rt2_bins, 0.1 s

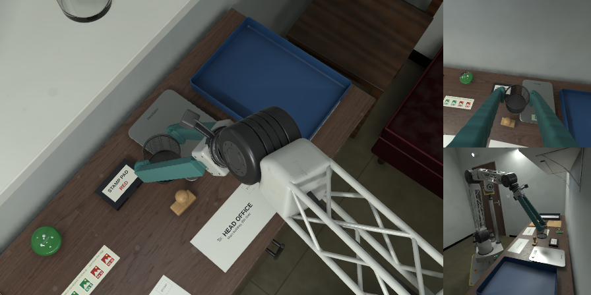R 729 460 192, 36 39 -85, 72 -70 -2, 79. Camera 307 395 1220, 38 -5 -93, -13 -99 1

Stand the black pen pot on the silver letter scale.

0 145 124 127 128 128 128 156
